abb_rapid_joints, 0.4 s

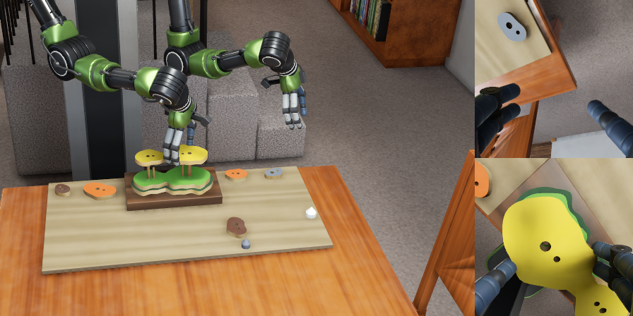R joints -42 32 70 41 -109 87, 449 200 139, -1 -1 -100, 84 -55 0, 78, tips 0 -48 145, 12 47 147, -12 47 147. L joints 39 1 117 -44 -110 -82, 351 544 165, 20 24 -95, -86 51 -5, 71, tips 0 45 145, 12 -43 147, -12 -43 147. Torso joints 645. Camera 1977 28 1096, -83 17 -54, 18 98 4
T_ROB_R: MoveAbsJ [-41.8,31.9,70.1,41.0,-109.0,86.8], vmax, fine, tool0;
T_ROB_R: g_MoveTo 77.8;
T_ROB_R: Set_thumb [0.0,-47.5,145.2];
T_ROB_R: Set_index [11.5,47.4,146.6];
T_ROB_R: Set_middle [-11.5,47.3,146.6];
T_ROB_L: MoveAbsJ [39.1,1.3,117.0,-43.7,-110.2,-81.6], vmax, fine, tool0;
T_ROB_L: g_MoveTo 70.6;
T_ROB_L: Set_thumb [0.0,44.5,145.4];
T_ROB_L: Set_index [11.5,-43.4,146.6];
T_ROB_L: Set_middle [-11.5,-43.1,146.6];
Set_torso [645.3];

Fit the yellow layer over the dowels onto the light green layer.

T_ROB_R: MoveAbsJ [-41.7,31.8,68.3,40.6,-107.6,85.4], vmax, fine, tool0;
T_ROB_R: g_MoveTo 62.8;
T_ROB_R: Set_thumb [0.0,-28.8,143.4];
T_ROB_R: Set_index [11.5,30.6,145.6];
T_ROB_R: Set_middle [-11.5,30.4,145.6];
T_ROB_L: MoveAbsJ [39.1,1.4,116.9,-43.7,-110.1,-81.5], vmax, fine, tool0;
T_ROB_L: g_MoveTo 70.9;
T_ROB_L: Set_thumb [0.0,44.7,145.4];
T_ROB_L: Set_index [11.5,-43.7,146.7];
T_ROB_L: Set_middle [-11.5,-43.4,146.7];
